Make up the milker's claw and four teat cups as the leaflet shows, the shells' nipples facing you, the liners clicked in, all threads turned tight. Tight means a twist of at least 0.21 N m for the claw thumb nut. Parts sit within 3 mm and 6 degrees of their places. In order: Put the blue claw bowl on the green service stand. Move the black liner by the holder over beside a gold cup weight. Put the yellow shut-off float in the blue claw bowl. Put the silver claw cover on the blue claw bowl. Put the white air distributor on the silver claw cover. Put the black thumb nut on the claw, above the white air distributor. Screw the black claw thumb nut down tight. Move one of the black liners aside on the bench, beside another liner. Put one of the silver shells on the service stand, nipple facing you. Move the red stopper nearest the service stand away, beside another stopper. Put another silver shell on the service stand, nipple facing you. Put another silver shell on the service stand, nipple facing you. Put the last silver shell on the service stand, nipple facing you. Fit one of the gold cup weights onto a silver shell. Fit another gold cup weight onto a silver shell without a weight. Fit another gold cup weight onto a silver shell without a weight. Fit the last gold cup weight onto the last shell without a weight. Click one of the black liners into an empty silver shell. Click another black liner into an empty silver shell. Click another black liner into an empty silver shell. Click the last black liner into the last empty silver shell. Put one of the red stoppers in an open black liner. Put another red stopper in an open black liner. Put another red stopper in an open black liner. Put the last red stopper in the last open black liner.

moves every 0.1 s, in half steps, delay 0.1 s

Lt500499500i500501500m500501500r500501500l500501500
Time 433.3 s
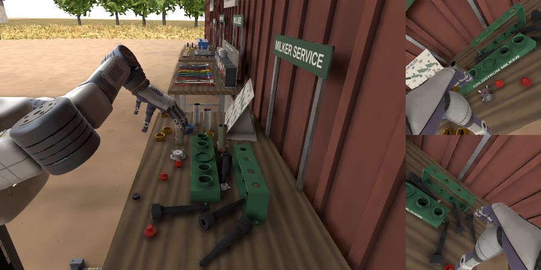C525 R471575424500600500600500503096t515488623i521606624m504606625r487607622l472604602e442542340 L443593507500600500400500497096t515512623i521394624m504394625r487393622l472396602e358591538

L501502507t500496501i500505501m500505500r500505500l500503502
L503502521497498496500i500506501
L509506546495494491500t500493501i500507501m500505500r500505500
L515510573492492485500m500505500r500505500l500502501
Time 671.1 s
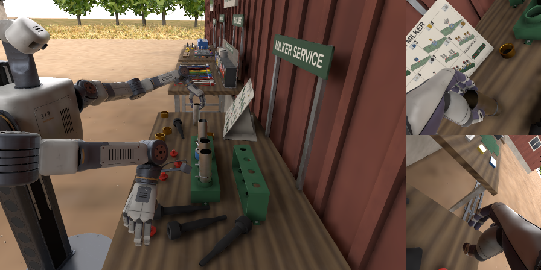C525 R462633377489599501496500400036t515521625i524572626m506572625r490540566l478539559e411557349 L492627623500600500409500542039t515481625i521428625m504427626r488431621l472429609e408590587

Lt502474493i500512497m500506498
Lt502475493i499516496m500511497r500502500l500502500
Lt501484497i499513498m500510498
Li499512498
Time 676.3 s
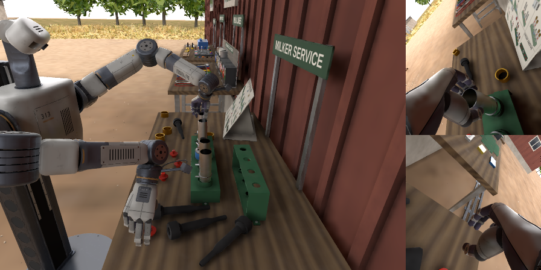C525 R462633377489599501496500400036t515521625i524572626m506572625r490540566l478539559e411557349 L501613543498600500528501404036t515478624i521427625m504426625r488432621l472430609e438537550

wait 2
L500500500t501487498i500508499m500506499
Lt499500500i500501500m500501500
Lt500502500i500498500m500498500r500498500l500498500
Lt500503500i500496500m500496500r500495500l500495500
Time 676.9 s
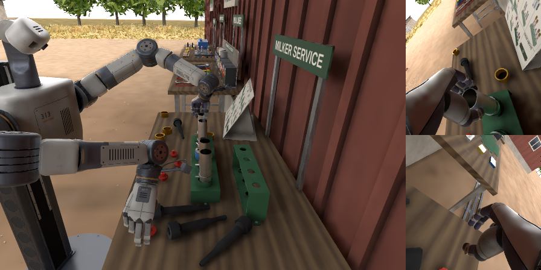C525 R462633377489599501496500400036t515521625i524572626m506572625r490540566l478539559e411557349 L502613543498600500529501404038t515479624i521427625m504426626r488432621l472430609e438537550

Lt500508500i500491500m500491500r500488500l501489500
Lt500509500m500493500r500489500l501490500
Lt500506500i500496500m500497500l500492500
Lt500501500
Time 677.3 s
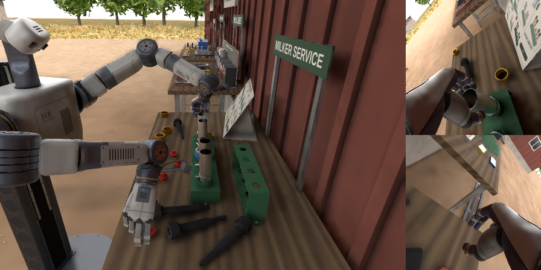C525 R462633377489599501496500400036t515521625i524572626m506572625r490540566l478539559e411557349 L501613543498600500529501404053t515486624i521419625m504418626r488422621l473420610e438538550

Li500501500
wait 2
L500488500
L500472500t500506500i500494500m500495500r500493500l500495500
L500446500t500507500i500493500m500493500r500492500l500493499
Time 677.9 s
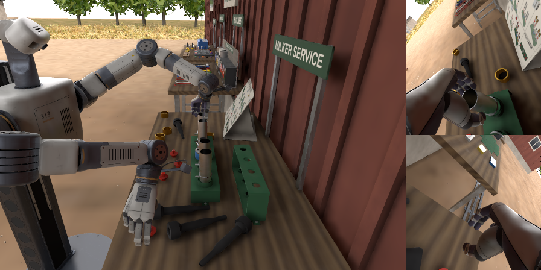C525 R462633377489599501496500400036t515521625i524572626m506572625r490540566l478539559e411557349 L501612543498600500529501404054t515487624i521419625m504418626r488419621l472416610e438537550

L500432504
L509442528
L519468559
L529504584502506501500t500501500
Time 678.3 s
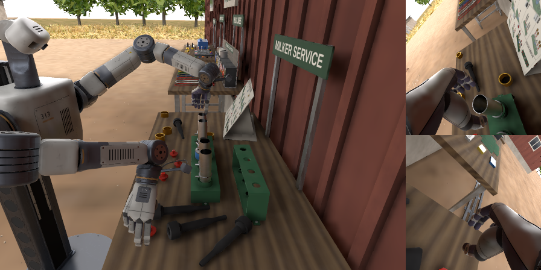C525 R461633377489599501496500400036t515521625i524572626m506572625r490540566l478539559e411557349 L502600545498600500528501404067t515494624i521412625m504412626r488412621l472411609e436533550

L532528592500514500500
L527542579500530500500
L520544560500546500500
L512540536501554498500
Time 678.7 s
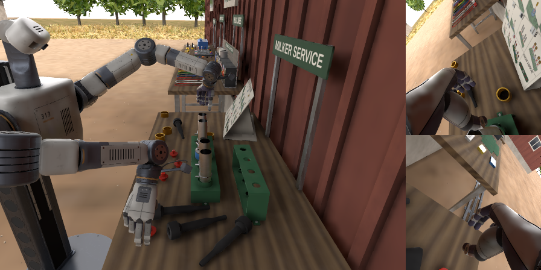C525 R462633377489599501496500400036t515521625i524572626m506572625r490540566l478539559e411557349 L508604562497600500519501402068t515495624i521412625m504412626r488412621l473412609e435537556

L507536523499558497500
L503536512499558497500
L503534508498558499500
L501532507500556500500
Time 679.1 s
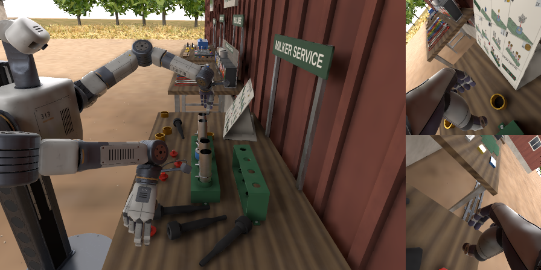C525 R462633377489599501496500400036t515521625i524572626m506572625r490540566l478539559e411557349 L510612568498600501479500402068t515495624i521412625m504412626r488412621l473412609e428540566

L503532508500558500500
L503534508499558497500
L503534508499558497500
L501532507498556499500
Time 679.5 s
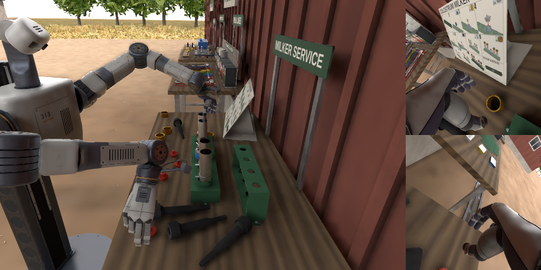C525 R462633377489599501496500400036t515521625i524572626m506572625r490540566l478539559e411557349 L510619570499600501442500418068t515495624i521412625m504412626r488412621l473412609e421545575

L503532508498556499500
L503532508498556499500
L502532510498558499500
L502532510498558499500
